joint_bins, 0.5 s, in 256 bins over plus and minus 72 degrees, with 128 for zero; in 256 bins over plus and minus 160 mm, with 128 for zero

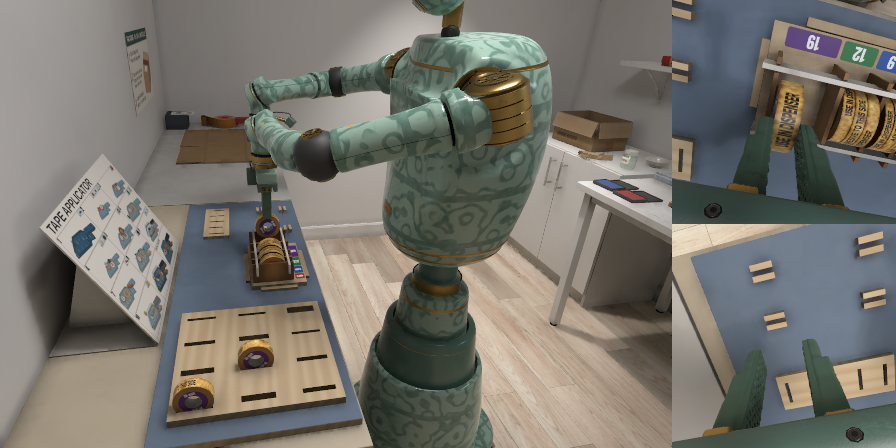R joints 65 66 -67 106 112 -109 71, 430 -364 175, -1 -1 -100, -4 100 -1, 30. L joints 76 -9 -87 68 104 -107 114, 430 -112 136, 0 0 -100, -5 100 0, 19. Torso joints 382. Base. Camera 448 948 602, -17 -89 -43, -99 17 4

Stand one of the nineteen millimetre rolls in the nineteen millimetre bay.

128 128 128 128 128 128 128 70 121 126 126 120 119 135 120 37 128 128 128 128
